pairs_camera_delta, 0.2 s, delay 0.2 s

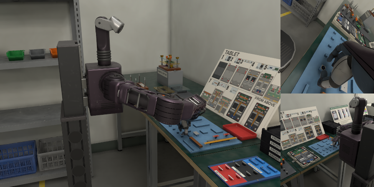R 197 185 1285, -2 96 27, -25 -27 93, 13, tips 14 21 91, 15 57 92, 5 37 62, -8 34 55, -18 33 50. Base. Camera 565, -2 -96 -28

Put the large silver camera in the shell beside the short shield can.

position x=+0 y=+8 z=+3 grip=-6 thumb thumb_x=+0 thumb_y=+4 thumb_z=+0 index index_x=+0 index_y=-4 index_z=+0 middle middle_x=+0 middle_y=+0 middle_z=-1 ring ring_x=+0 ring_y=+0 ring_z=+0 little little_x=+0 little_y=+0 little_z=+0 | base forward=+0 left=+0 turn_left=+0.0
